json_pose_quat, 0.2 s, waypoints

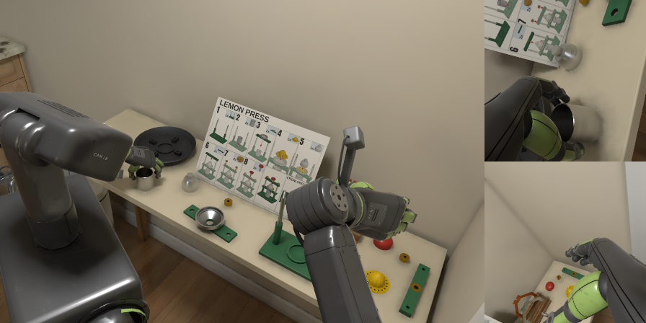R 508 -186 502, 60 61 -51, 65 -75 -13, 96, tips 15 -12 123, 21 106 124, 4 106 125, -13 107 122, -28 104 102. L 354 556 53, 8 30 -95, -97 25 0, 64, tips 15 -9 125, 24 -88 126, 6 -87 125, -10 -40 65, -22 -39 59. Base. Camera 1 -488 977, 46 64 -62, 84 -54 7
{"right": {"position": [0.508, -0.186, 0.502], "rotation": [0.224, -0.825, -0.276, -0.439], "gripper": 0.096, "thumb": [0.015, -0.012, 0.123], "index": [0.021, 0.106, 0.124], "middle": [0.004, 0.106, 0.125], "ring": [-0.013, 0.107, 0.122], "little": [-0.028, 0.104, 0.102]}, "left": {"position": [0.354, 0.556, 0.053], "rotation": [0.123, -0.604, 0.781, 0.097], "gripper": 0.064, "thumb": [0.015, -0.009, 0.125], "index": [0.024, -0.088, 0.126], "middle": [0.006, -0.087, 0.125], "ring": [-0.010, -0.040, 0.065], "little": [-0.022, -0.039, 0.059]}, "base": [0.000, 0.000, 0.000]}

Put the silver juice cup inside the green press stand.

{"right": {"position": [0.508, -0.186, 0.503], "rotation": [0.225, -0.825, -0.276, -0.440]}, "left": {"position": [0.353, 0.556, 0.048], "rotation": [0.120, -0.602, 0.784, 0.094], "gripper": 0.069, "thumb": [0.015, -0.005, 0.125], "index": [0.024, -0.089, 0.126], "middle": [0.007, -0.089, 0.126], "ring": [-0.010, -0.040, 0.066], "little": [-0.021, -0.039, 0.060]}}
